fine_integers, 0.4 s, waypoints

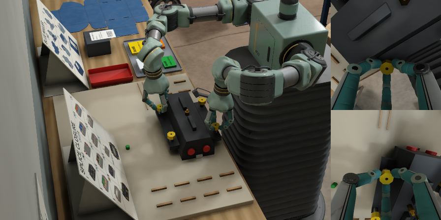R 504 2 103, -11 0 -99, -94 32 10, 24, tips 0 -20 145, 18 10 146, -16 10 146. L 341 165 104, 11 0 -99, -5 -100 -1, 23, tips 0 21 146, 16 -9 146, -18 -8 146. Base. Camera 844 1470 1291, -19 -76 -62, -97 26 -2
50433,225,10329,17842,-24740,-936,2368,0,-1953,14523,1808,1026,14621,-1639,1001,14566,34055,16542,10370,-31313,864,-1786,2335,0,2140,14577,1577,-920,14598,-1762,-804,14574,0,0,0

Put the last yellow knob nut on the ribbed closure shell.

50408,250,10207,3228,-30092,-174,846,0,-1274,14277,608,526,14021,-739,301,14066,34271,16432,10354,-26649,15385,-1529,841,0,1269,14246,863,61,14090,-707,-168,14085,6,10,4
